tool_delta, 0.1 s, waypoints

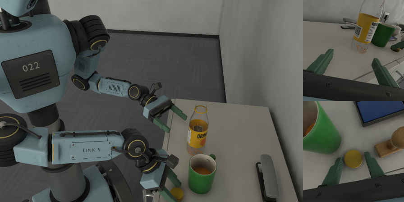R 61 652 426, 55 82 -15, -27 0 -96, 50. L 84 631 703, 69 19 -69, -71 -1 -71, 88. Camera 674, -1 60 80, 100 1 0

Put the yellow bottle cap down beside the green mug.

R501500483500500499500 L500500500500501500500
